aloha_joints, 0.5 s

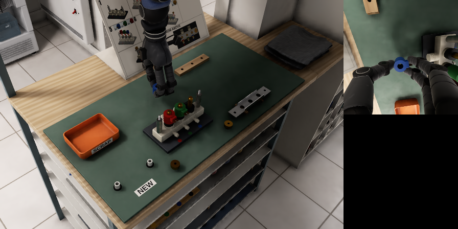R joints 112 17 -122 85 -68 26 -7, 850 -60 64, -6 0 -100, -96 28 6, 25, tips 0 -26 176, 15 26 178, -15 17 178. Torso joints 605. Base. Camera 297 534 785, 44 -53 -72, -75 -66 4
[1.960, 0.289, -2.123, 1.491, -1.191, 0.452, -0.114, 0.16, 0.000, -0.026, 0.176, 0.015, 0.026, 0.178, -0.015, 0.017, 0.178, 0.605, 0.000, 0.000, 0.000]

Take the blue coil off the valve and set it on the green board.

[1.932, 0.290, -2.137, 1.498, -1.156, 0.415, -0.100, 0.07, 0.000, -0.016, 0.173, 0.015, 0.017, 0.176, -0.015, 0.009, 0.175, 0.604, 0.000, 0.000, 0.000]
